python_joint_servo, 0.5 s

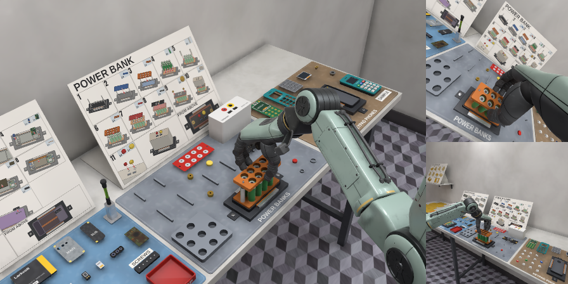R joints 18 -4 111 18 -73 -28, 528 -64 918, 1 1 -100, 98 17 1, 47, tips 19 23 149, 31 89 150, 8 89 150, -13 52 67. Torso joints 780. Base. Camera -53 497 1665, 62 -46 -64, -62 -79 -3
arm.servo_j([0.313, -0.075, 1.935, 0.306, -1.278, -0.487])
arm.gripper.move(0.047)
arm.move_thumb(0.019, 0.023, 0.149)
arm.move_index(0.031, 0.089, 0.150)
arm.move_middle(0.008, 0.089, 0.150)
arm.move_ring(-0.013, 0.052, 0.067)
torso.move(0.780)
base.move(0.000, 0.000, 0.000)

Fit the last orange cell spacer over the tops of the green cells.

arm.servo_j([0.313, -0.079, 1.914, 0.308, -1.255, -0.495])
arm.gripper.move(0.032)
arm.move_thumb(0.021, 0.039, 0.146)
arm.move_index(0.030, 0.080, 0.149)
arm.move_middle(0.008, 0.080, 0.148)
